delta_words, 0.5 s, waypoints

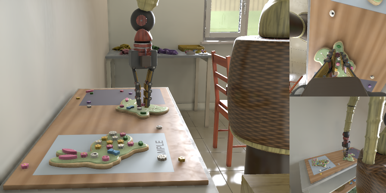R -9 284 1038, -1 100 0, -96 -1 -27, 14. Base. Camera 353, 0 25 97, 100 1 0

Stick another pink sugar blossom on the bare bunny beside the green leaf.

R left 1 down 16 cw 1 close 5 B500500500
